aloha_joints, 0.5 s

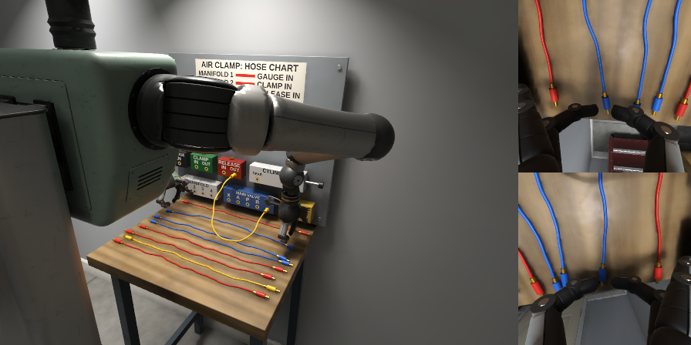R joints 78 48 -105 99 -66 -15 145, 503 -268 41, 6 -1 -100, 99 -9 6, 16, tips 0 -18 129, 23 101 130, 0 16 130, -23 102 129. L joints 77 44 -102 98 -69 -15 140, 507 239 43, 6 1 -100, -100 4 -6, 16, tips 0 18 129, 23 -103 129, 0 -16 130, -23 -102 129. Torso joints 865. Base. Camera -295 -495 604, 85 37 -37, 41 -91 3
[1.341, 0.765, -1.776, 1.710, -1.197, -0.267, 2.445, 0.13, 0.000, 0.018, 0.129, 0.023, -0.103, 0.129, 0.000, -0.016, 0.130, -0.023, -0.102, 0.129, 1.369, 0.831, -1.829, 1.729, -1.151, -0.253, 2.532, 0.13, 0.000, -0.018, 0.129, 0.023, 0.101, 0.130, 0.000, 0.016, 0.130, -0.023, 0.102, 0.129, 0.865, 0.000, 0.000, 0.000]

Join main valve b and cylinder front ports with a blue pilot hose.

[1.266, 0.746, -1.797, 1.700, -1.095, -0.421, 2.647, 0.13, 0.000, 0.018, 0.129, 0.023, -0.102, 0.129, 0.000, -0.017, 0.130, -0.023, -0.103, 0.129, 1.297, 0.815, -1.861, 1.729, -1.026, -0.403, 2.661, 0.13, 0.000, -0.018, 0.129, 0.023, 0.103, 0.129, 0.000, 0.017, 0.130, -0.023, 0.102, 0.129, 0.865, 0.000, 0.000, 0.000]
